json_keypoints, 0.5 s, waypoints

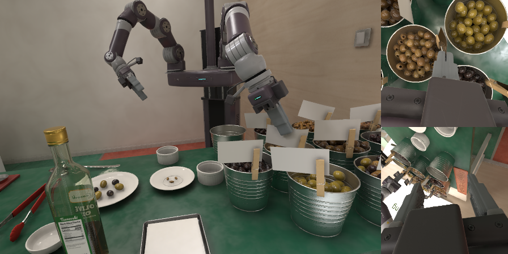R 456 -45 270, -3 73 -68, -61 -55 -57, 72. L 515 566 203, -14 47 -87, 99 2 -14, 0. Camera 1052 690 376, -75 -60 -29, -61 79 -7
{"right": {"points": [459.3, -132.9, 351.8, 484.4, -19.6, 296.3, 428.1, -70.7, 243.6]}, "left": {"points": [531.2, 510.1, 307.6, 524.9, 566.2, 201.2, 504.7, 565.8, 204.1]}}

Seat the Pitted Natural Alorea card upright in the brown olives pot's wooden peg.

{"right": {"points": [459.5, -133.0, 351.7, 484.5, -19.7, 296.2, 428.2, -70.8, 243.5]}, "left": {"points": [533.4, 509.6, 309.7, 525.6, 566.6, 204.0, 505.8, 566.0, 207.0]}}
